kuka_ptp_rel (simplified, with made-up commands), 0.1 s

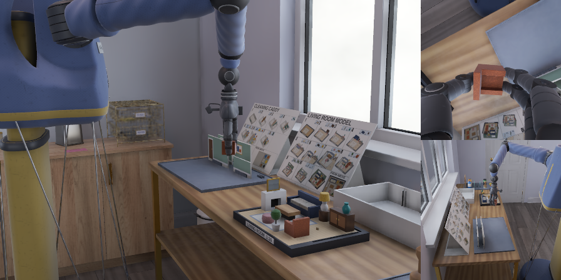R joints 100 42 -116 124 -68 -4 97, 603 -192 170, 0 3 -100, 31 95 3, 45, tips 0 -37 176, 15 31 178, -15 30 178. Torso joints 814. Base. Camera 196 -1858 508, 19 96 -18, 98 -20 -2

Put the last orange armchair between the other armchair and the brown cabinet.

PTP_REL {A1 0.77, A2 2.51, A3 -0.88, A4 -0.87, A5 0.08, A6 0.41, A7 -5.17}
GRIP(29.7)
SET_torso({t1 -1.3})
